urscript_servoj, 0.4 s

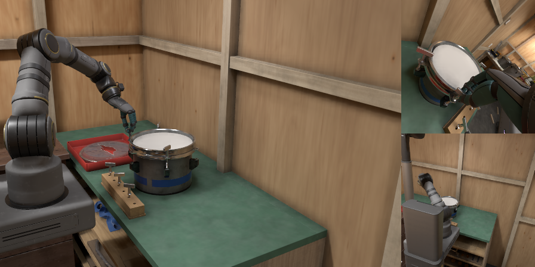R joints -73 38 -31 85 -18 79 124, 412 254 182, 7 -4 -100, 31 -95 5, 4, tips 13 31 105, 20 48 105, 6 47 106. Torso joints 569. Base. Camera -92 -998 618, 51 80 -32, 85 -53 2
servoj([-1.2692, 0.6641, -0.5427, 1.4881, -0.3203, 1.3708, 2.1645])
rq_move(242)
set_thumb([0.013, 0.031, 0.105])
set_index([0.020, 0.048, 0.105])
set_middle([0.006, 0.047, 0.106])
set_torso([0.569])
set_base([0.000, 0.000, 0.0000])

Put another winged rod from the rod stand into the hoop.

servoj([-1.2688, 0.6644, -0.5426, 1.4889, -0.3199, 1.3694, 2.1647])
rq_move(180)
set_thumb([0.013, 0.020, 0.104])
set_index([0.020, 0.059, 0.105])
set_middle([0.006, 0.059, 0.106])
